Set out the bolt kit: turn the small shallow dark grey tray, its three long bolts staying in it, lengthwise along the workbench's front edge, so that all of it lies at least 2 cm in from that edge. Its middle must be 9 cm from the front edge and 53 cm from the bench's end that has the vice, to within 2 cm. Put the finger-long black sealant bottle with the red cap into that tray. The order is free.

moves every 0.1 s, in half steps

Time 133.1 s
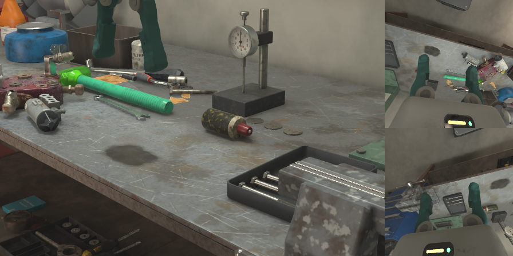C520 R482538403500600500431500573072e426435382 L438528472500600500431500572072e372437451

R498498500500500500495 L498498500
R503504508500500498500
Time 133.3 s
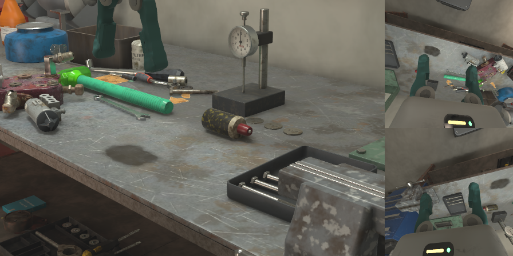C520 R482538403500600500431500573072e426435382 L438528472500600500431500572072e372438451

R512514519502500496485
R526528537501500492500
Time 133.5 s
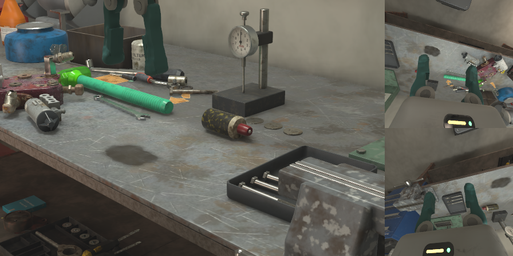C520 R484540405501600500431501573057e428435383 L438528472500600500431500572072e372438451

R542542554503498488491
R551552567502498486500
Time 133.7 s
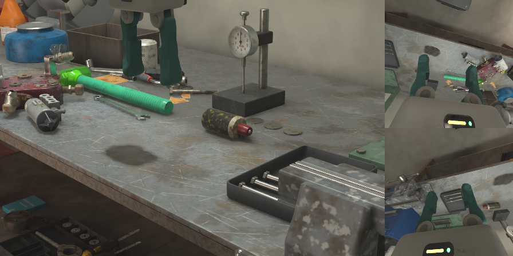C520 R489545411505600501431503572048e434437385 L438528472500600500431500572072e372438451

R556556572504500483493
R558556576504500481500
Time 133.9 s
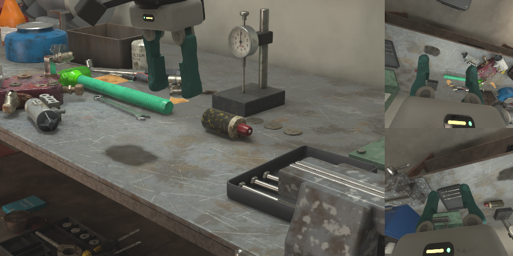C520 R495551419510599502431506572041e440441390 L438528472500600500431500572072e372438451

R558556576504498481495 L496498498
R558558576504498481500
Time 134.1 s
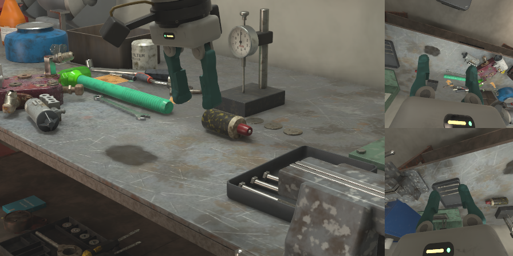C520 R501556426516599503431509572036e446446395 L438527472500600500431500572072e372437451

R558558576506498481496
R560558576506500481500
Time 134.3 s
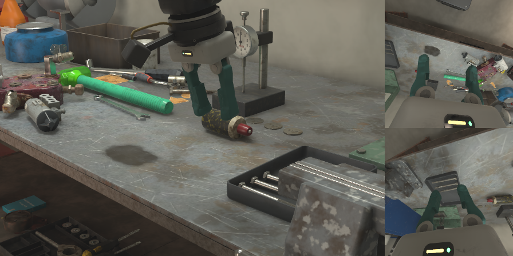C520 R507563434521598504431512572032e451452401 L438527472500600500431500572072e372437451

R558556576504500481497
R556554574504498481500
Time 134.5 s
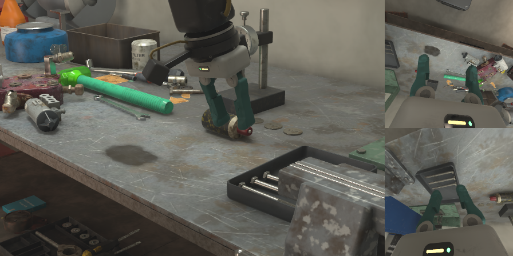C520 R513569442527596505432515572029e454459408 L438528472500600500431500572072e372437450

R554552573504498481500
R544542558504500483500
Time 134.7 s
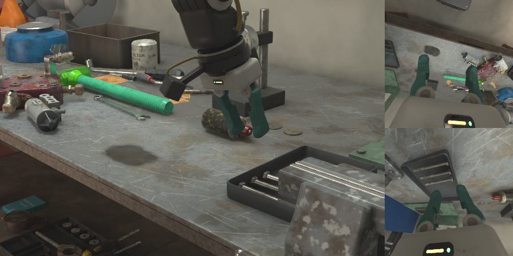C520 R518574449532595507433518572029e456466413 L438528472500600500431500572072e372437450

R531530543503500488500
R518514522
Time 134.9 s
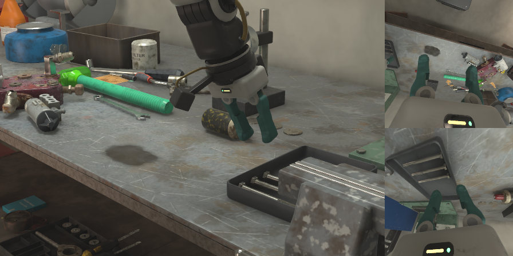C520 R521577452535593507433519572029e457472417 L438528472500600500431500572072e372437450

R507504509502500496497
R502500502
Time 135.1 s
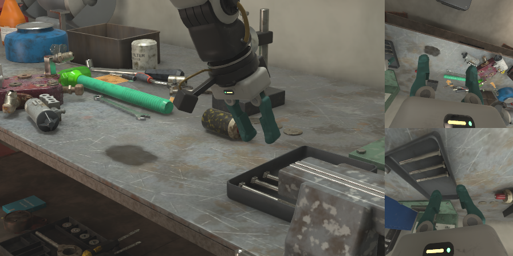C520 R522577453536593508433520572029e457473418 L438527472500600500431500572072e372437450

hold
hold
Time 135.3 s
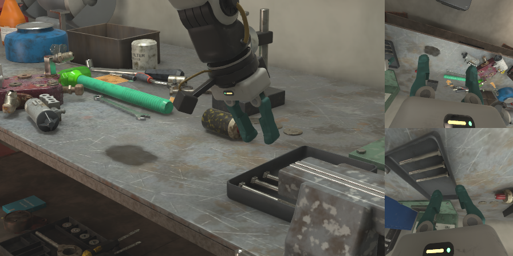C520 R522578453536593508433520572026e457473418 L438527472500600500431500572072e372437450

hold
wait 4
R496496498
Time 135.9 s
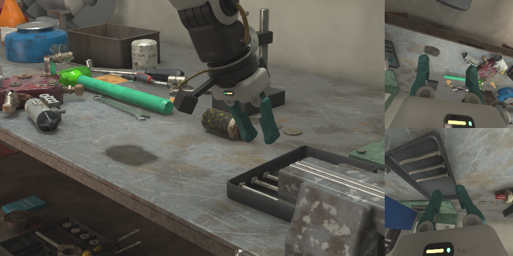C520 R522578453536593508434520572026e457473418 L438528472500600500431500572072e372437450

R496494498
hold
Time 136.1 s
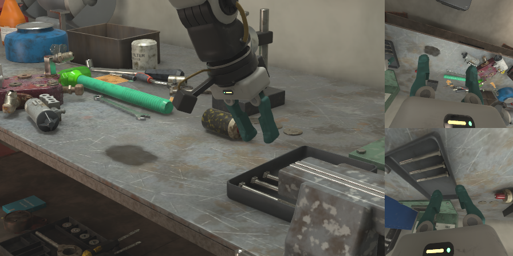C520 R522577453536593508434520572026e457473418 L438528472500600500431500573072e372437450

hold
hold
R505508506
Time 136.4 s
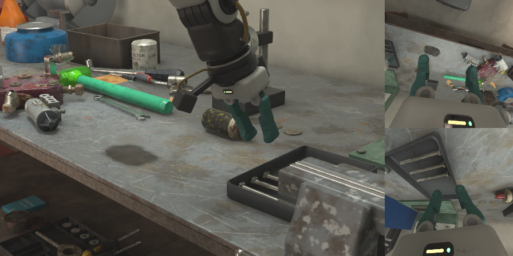C520 R522577453536593508434520572026e457473418 L438528472500600500431500572072e372437450

R511520513
R518534520
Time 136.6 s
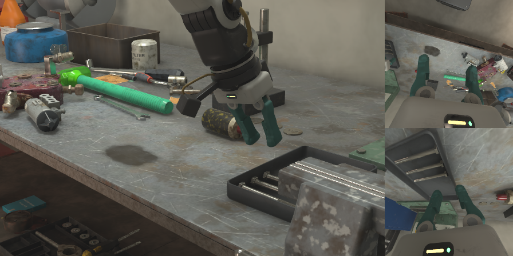C520 R524580455536593508434520572026e458476419 L438527472500600500431500572072e372437451

R520540522
R518542518
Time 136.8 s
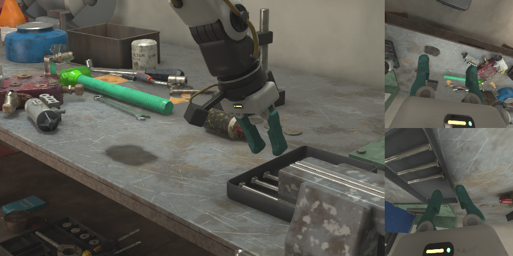C520 R526584457536593507434520572026e460481420 L438528472500600500431500572072e372437451

R513538511
R507532505
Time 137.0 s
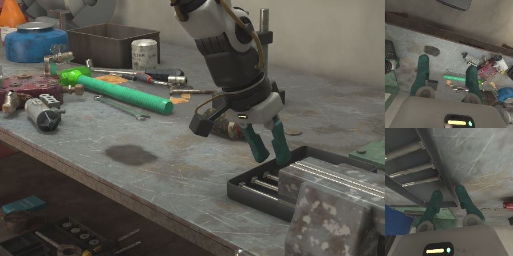C520 R527588458536593507434520572026e461486420 L438528472500600500431500572072e372437450

R502524502
R500514500
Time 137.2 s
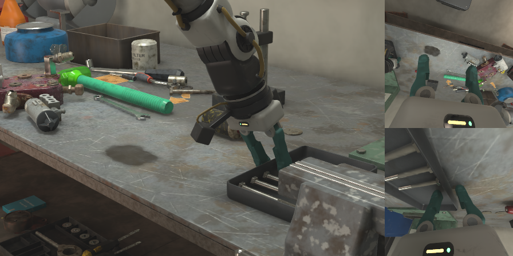C520 R528591458536593508434520572026e461489421 L438527472500600500431500572072e372437450

hold
hold
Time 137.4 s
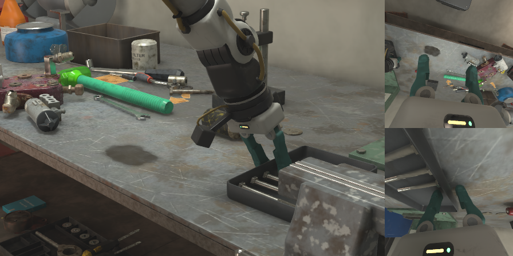C520 R528591458536593508434520572026e462490421 L438528472500600500431500572072e372437450

R498496500500500500474
hold
hold
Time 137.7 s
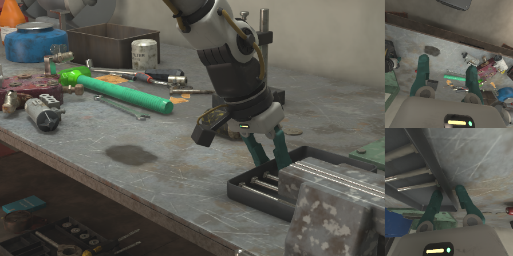C520 R528591458536593508434520572026e462490421 L438528472500600500431500572072e372437450

hold
hold
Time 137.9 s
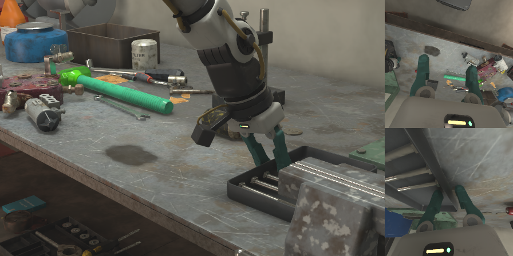C520 R528591458536593508434520572016e462490421 L438528472500600500431500572072e372437450

hold
hold
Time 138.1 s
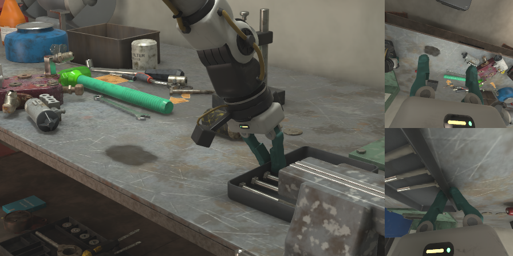C520 R528591458536593508434520572002e462490421 L438528472500600500431500572072e372437450

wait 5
R498496500
hold
hold
hold
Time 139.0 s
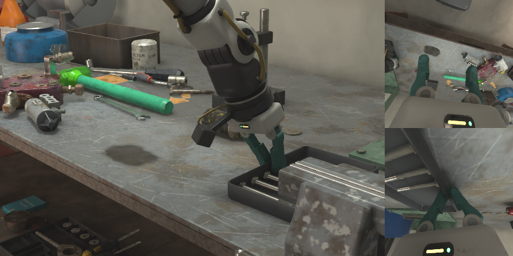C520 R528591458535593508434519572002e462490420 L438528472500600500431500572072e372437450

R478494504500492500500
R459492510500484500500
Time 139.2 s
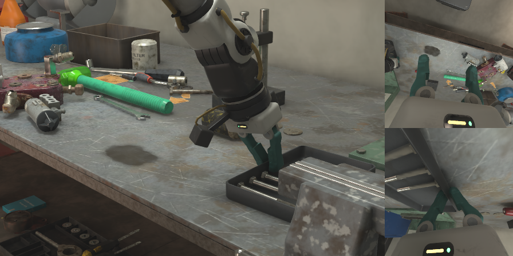C520 R526591459535593509431519570002e461489420 L438528472500600500431500572072e372437450

R437492515500474498500
R429492516498468498500
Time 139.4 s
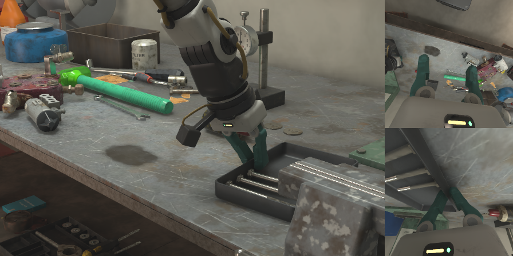C520 R519591460535593513425520563002e460485421 L438528472500600500431500572072e372437450

R429494512498462500500
R436494507498460500500
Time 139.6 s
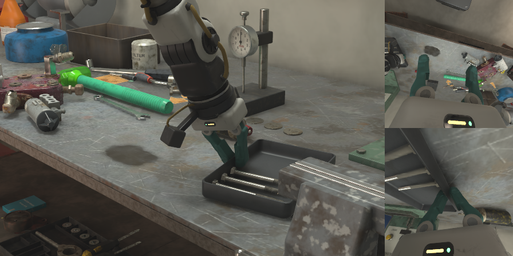C520 R513590462533593517417520552002e458481422 L438528472500600500431500573072e372437450

R442494500500460500500
R444496500500460500500
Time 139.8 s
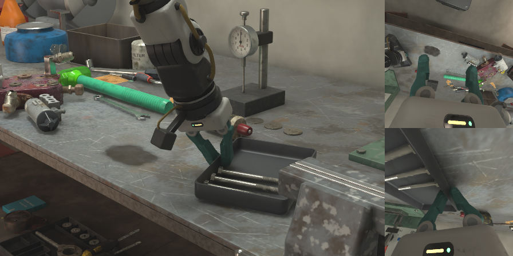C520 R507590462530593522410520540002e458478420 L438528472500600500431500573072e372437450

R444496500500458500500
R446496500498458500500
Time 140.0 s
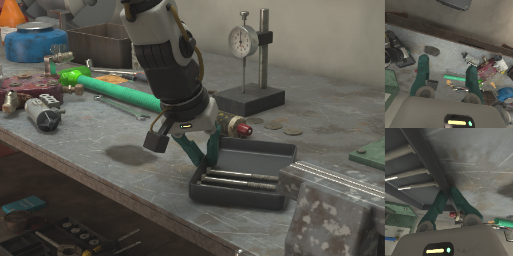C520 R501590462526593526405520526002e458476418 L438528472500600500431500572072e372437450

R447496498498460500500
R449498497500460500500
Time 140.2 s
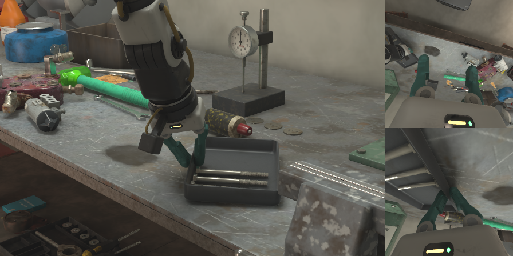C520 R497590462523593529403520513002e459474416 L438528472500600500431500572072e372437450

R451498495500458500500
R453496497500458500500
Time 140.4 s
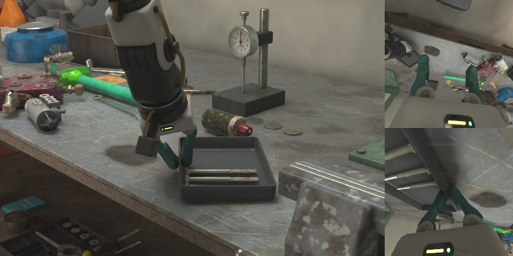C520 R492590461518593532402520498002e461473414 L438528472500600500431500572072e372437451

R457496496500458500500
R457498496500458500500
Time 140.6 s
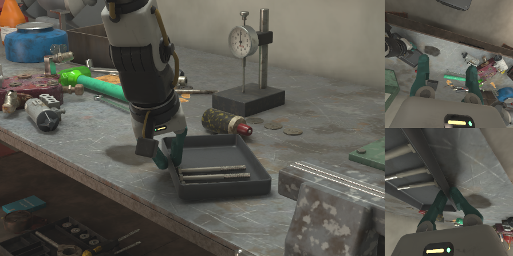C520 R488590461513593534403519484002e462473411 L438528472500600500431500573072e372437451

R459498494500458498500
R459498494500460498500
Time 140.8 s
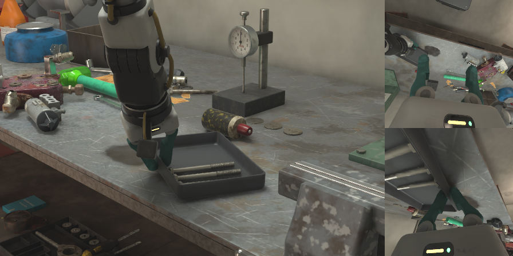C520 R484590461508593536407520470002e464473408 L438528472500600500431500572072e372437451

R461496496500460500500
R462496498500460500500
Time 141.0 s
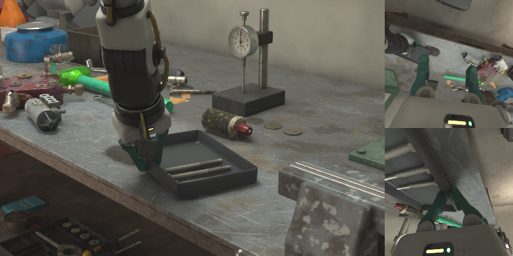C520 R480590460503593536412519457002e467474404 L438528472500600500431500572072e372437451

R466498500500460500500
R464500500500462500500
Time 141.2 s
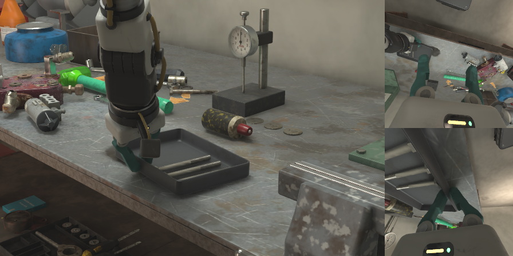C520 R477590460498593536418519445002e469476401 L438528472500600500431500572072e372437451

R468500503500470500500
R474500505500480498500
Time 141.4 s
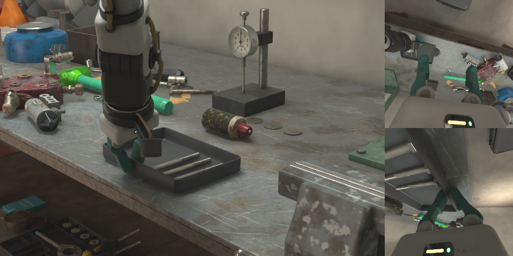C520 R474591461494593536424519438002e471477398 L438528472500600500431500572072e372437451

R484500504502490498500
hold
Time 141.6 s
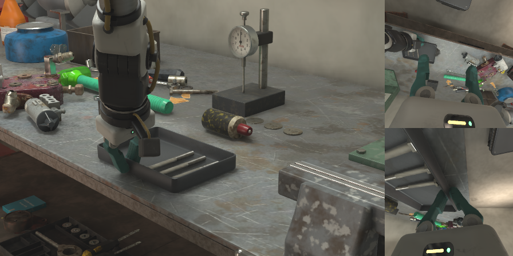C520 R473591461494593536426520436002e471478398 L438528472500600500431500572072e372437451

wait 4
R498498498
hold
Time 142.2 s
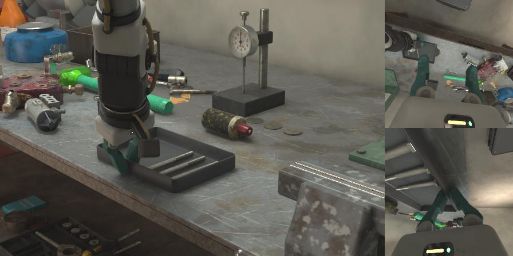C520 R473591461494593536426520436002e471478398 L438528472500600500431500572072e372437451

hold
R498500500500500500518
hold
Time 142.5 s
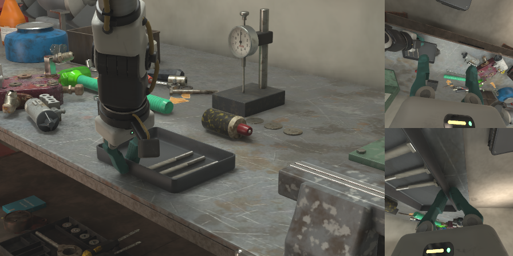C520 R473591461494593536426520436002e471478398 L438528472500600500431500572072e372437451

hold
hold
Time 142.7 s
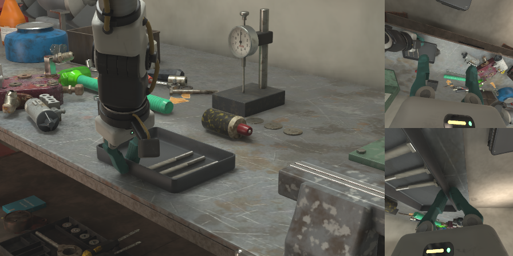C520 R473591461493593536426520436003e471478398 L438528472500600500431500573072e372437451

hold
hold
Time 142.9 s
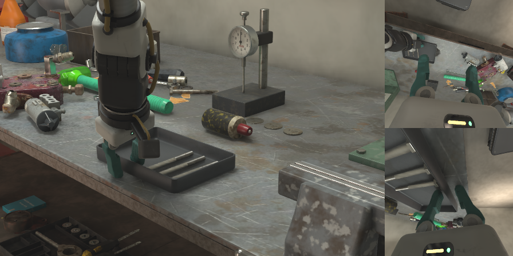C520 R473591461493593536426520436024e471478398 L438528472500600500431500572072e372437451

R500488498
R500472498
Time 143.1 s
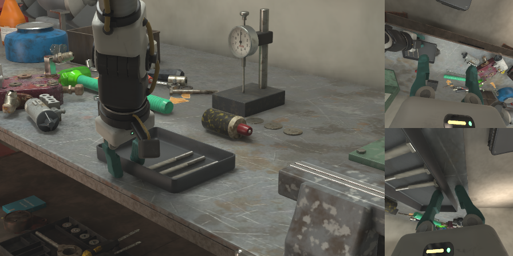C520 R473591461494593536426520436024e471478398 L438528472500600500431500572072e372437451

R509454505500500498504
R522442520
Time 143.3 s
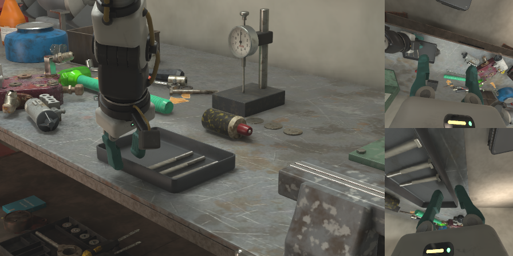C520 R473587461494593536426520436024e470475396 L438528472500600500431500572072e372437451

R543450542497500494510
R559468564497500490500
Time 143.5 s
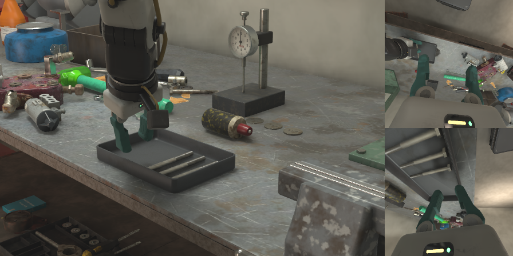C520 R477581465495593536426521436027e471474395 L438527472500600500431500572072e372437451

R569484581497500488513
R571490585497500488500
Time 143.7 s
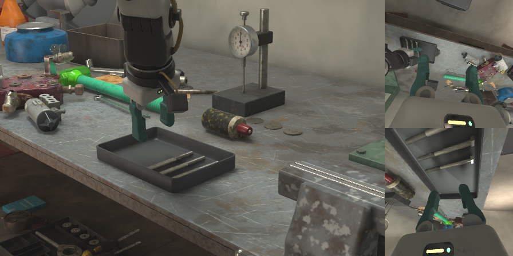C520 R484580473499594534427523435040e471478398 L438528472500600500431500572072e372437451

R571490585495500488506
R573490585497500486500
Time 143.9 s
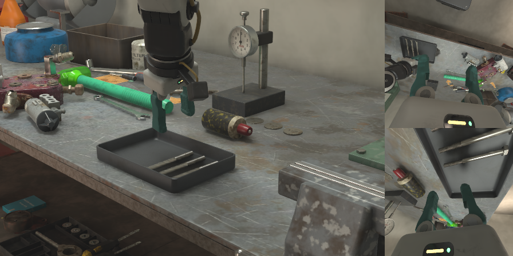C520 R492579481502595532428524435046e471484404 L438528472500600500431500573072e372437451

R571490585497500486505
R569490581497500486500
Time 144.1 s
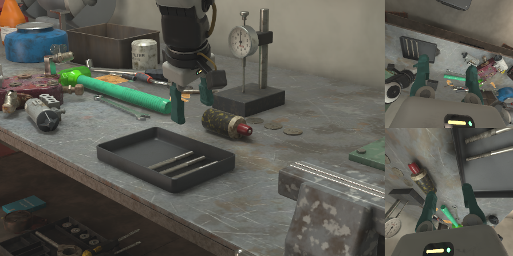C520 R499578490505595531429526434051e469491410 L438527472500600500431500572072e372437450

R555492567497500488500
R539494548499500490500
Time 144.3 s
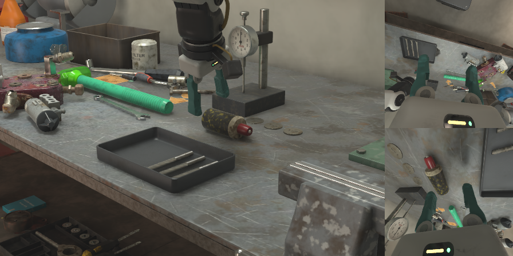C520 R505577497508595530430527434051e465498417 L438528472500600500431500572072e372437450

R523496528
R509496511
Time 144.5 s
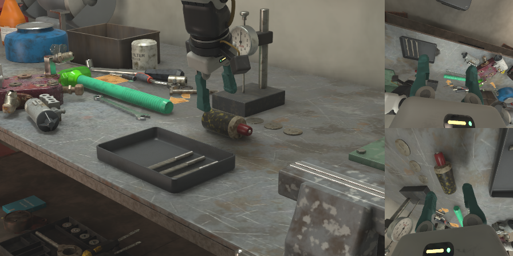C520 R508577500510595530431528433051e462504422 L438528472500600500431500573072e372437450

R502498502502502498503
R498498500500500498503
